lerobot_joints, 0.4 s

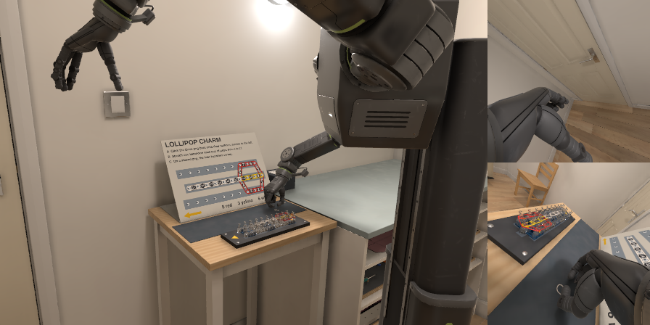R joints -43 45 25 77 105 -58 -93, 207 -505 14, -4 5 -100, 77 64 0, 6, tips 14 26 90, 15 52 91, 6 37 62, -8 34 55, -18 33 50. L joints 123 28 -112 98 83 -67 72, 569 70 461, 0 0 -100, -100 0 0, 81, tips 13 10 103, 18 -89 104, 3 -89 105, -11 -90 102, -24 -88 86. Torso joints 859. Base. Camera 238 682 466, 7 -97 -23, -100 -8 1
{"right_j1.pos": -42.7, "right_j2.pos": 45.5, "right_j3.pos": 24.5, "right_j4.pos": 77.3, "right_j5.pos": 105.0, "right_j6.pos": -57.8, "right_j7.pos": -92.7, "right_grip.pos": 7, "right_thumb_x.pos": 14.4, "right_thumb_y.pos": 26.2, "right_thumb_z.pos": 90.3, "right_index_x.pos": 14.8, "right_index_y.pos": 52.5, "right_index_z.pos": 91.3, "right_middle_x.pos": 5.7, "right_middle_y.pos": 36.6, "right_middle_z.pos": 62.5, "right_ring_x.pos": -8.1, "right_ring_y.pos": 33.5, "right_ring_z.pos": 55.4, "right_little_x.pos": -17.8, "right_little_y.pos": 32.8, "right_little_z.pos": 49.8, "left_j1.pos": 123.5, "left_j2.pos": 27.8, "left_j3.pos": -112.1, "left_j4.pos": 98.2, "left_j5.pos": 83.1, "left_j6.pos": -67.0, "left_j7.pos": 72.4, "left_grip.pos": 100, "left_thumb_x.pos": 12.6, "left_thumb_y.pos": 10.3, "left_thumb_z.pos": 103.3, "left_index_x.pos": 17.7, "left_index_y.pos": -89.0, "left_index_z.pos": 104.3, "left_middle_x.pos": 3.3, "left_middle_y.pos": -89.5, "left_middle_z.pos": 105.3, "left_ring_x.pos": -10.5, "left_ring_y.pos": -90.1, "left_ring_z.pos": 102.1, "left_little_x.pos": -23.6, "left_little_y.pos": -87.9, "left_little_z.pos": 85.7, "t1.pos": 859.1, "forward.pos": 0.0, "left.pos": 0.0, "turn_left.pos": 0.0}

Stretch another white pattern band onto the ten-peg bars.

{"right_j1.pos": -41.4, "right_j2.pos": 49.3, "right_j3.pos": 24.1, "right_j4.pos": 74.1, "right_j5.pos": 106.2, "right_j6.pos": -66.2, "right_j7.pos": -101.4, "right_grip.pos": 7, "right_thumb_x.pos": 14.4, "right_thumb_y.pos": 26.4, "right_thumb_z.pos": 90.6, "right_index_x.pos": 14.5, "right_index_y.pos": 52.2, "right_index_z.pos": 91.1, "right_middle_x.pos": 5.6, "right_middle_y.pos": 36.7, "right_middle_z.pos": 62.0, "right_ring_x.pos": -8.2, "right_ring_y.pos": 33.4, "right_ring_z.pos": 55.4, "right_little_x.pos": -17.5, "right_little_y.pos": 32.8, "right_little_z.pos": 49.8, "left_j1.pos": 123.4, "left_j2.pos": 27.8, "left_j3.pos": -112.1, "left_j4.pos": 98.2, "left_j5.pos": 83.1, "left_j6.pos": -67.0, "left_j7.pos": 72.4, "left_grip.pos": 100, "left_thumb_x.pos": 12.6, "left_thumb_y.pos": 10.3, "left_thumb_z.pos": 103.3, "left_index_x.pos": 17.7, "left_index_y.pos": -89.0, "left_index_z.pos": 104.3, "left_middle_x.pos": 3.3, "left_middle_y.pos": -89.5, "left_middle_z.pos": 105.3, "left_ring_x.pos": -10.5, "left_ring_y.pos": -90.1, "left_ring_z.pos": 102.1, "left_little_x.pos": -23.6, "left_little_y.pos": -87.9, "left_little_z.pos": 85.7, "t1.pos": 859.1, "forward.pos": 0.0, "left.pos": 0.1, "turn_left.pos": 0.0}
